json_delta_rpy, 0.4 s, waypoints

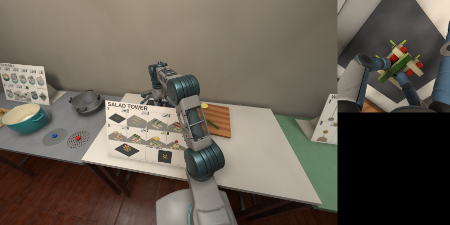R 675 143 73, 0 0 -100, 95 -30 0, 23, tips 0 -21 157, 120 0 141, 0 21 158, -120 0 142. Base. Camera 21 154 669, 70 -8 -71, -12 -99 0

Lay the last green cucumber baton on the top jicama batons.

{"arm": {"position": {"x": 0.0, "y": -0.9, "z": 2.9}, "grip": 0.20, "thumb": {"thumb_x": 0.0, "thumb_y": -6.1, "thumb_z": 0.0}, "index": {"index_x": 3.7, "index_y": 0.0, "index_z": -3.4}, "middle": {"middle_x": 0.0, "middle_y": 6.0, "middle_z": 0.0}, "ring": {"ring_x": -3.8, "ring_y": 0.0, "ring_z": -3.7}}, "base": {"forward": 0.2, "left": 0.0, "turn_left": 0.0}}
